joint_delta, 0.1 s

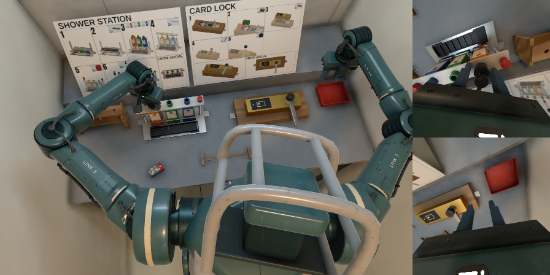R joints 84 44 -83 61 -95 90 17, 581 -357 190, 1 0 -100, 0 -100 0, 34. L joints 97 54 -111 93 -86 74 -165, 488 302 148, 1 -1 -100, 39 92 -1, 44. Torso joints 443. Base. Camera 8 100 1089, 35 0 -94, 0 -100 0

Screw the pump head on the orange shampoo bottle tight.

R501501500501500501500500 L538504488509521518499500 B500500500
